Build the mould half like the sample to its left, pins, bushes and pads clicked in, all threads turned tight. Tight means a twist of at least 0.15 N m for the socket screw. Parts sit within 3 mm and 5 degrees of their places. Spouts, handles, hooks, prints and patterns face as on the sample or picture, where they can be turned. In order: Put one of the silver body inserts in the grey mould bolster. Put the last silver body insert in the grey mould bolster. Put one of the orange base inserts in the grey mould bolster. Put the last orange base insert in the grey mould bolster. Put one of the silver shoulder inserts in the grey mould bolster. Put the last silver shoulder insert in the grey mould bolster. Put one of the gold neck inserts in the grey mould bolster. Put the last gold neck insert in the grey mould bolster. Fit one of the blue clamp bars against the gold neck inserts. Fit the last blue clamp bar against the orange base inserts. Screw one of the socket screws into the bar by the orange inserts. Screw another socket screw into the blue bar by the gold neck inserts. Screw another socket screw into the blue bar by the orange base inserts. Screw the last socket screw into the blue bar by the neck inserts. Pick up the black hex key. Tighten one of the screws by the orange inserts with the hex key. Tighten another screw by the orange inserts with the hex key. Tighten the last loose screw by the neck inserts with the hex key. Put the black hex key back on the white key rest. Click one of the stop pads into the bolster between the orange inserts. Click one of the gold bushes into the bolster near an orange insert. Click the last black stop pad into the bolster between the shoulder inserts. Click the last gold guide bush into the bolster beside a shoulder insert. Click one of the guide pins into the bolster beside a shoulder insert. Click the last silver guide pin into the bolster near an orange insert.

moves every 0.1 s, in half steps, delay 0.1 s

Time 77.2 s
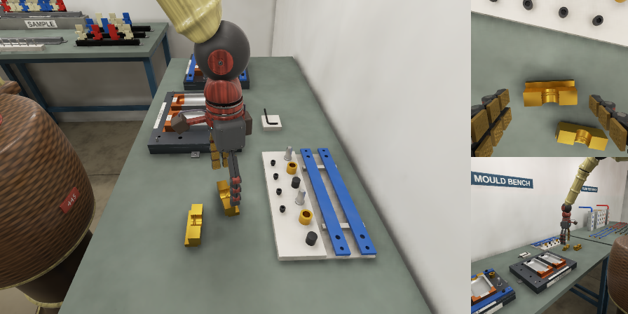C542 R495602346501600500529500404105e431450346

R494532496500500500460
R494536496500500500460
R496532496500500500460
R496524498
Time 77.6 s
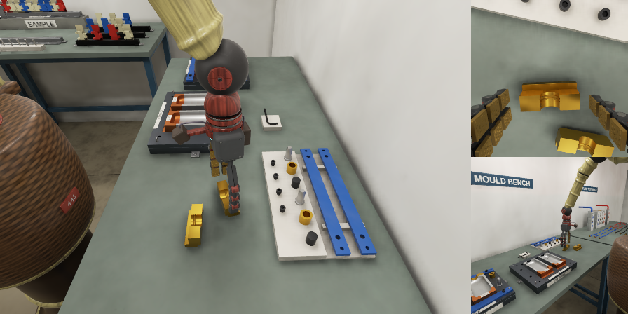C542 R495608345500600500529500404105e434453346

R496512498500500500460
R498502498500500498460
R498498498500500498460
R498498498500500500490
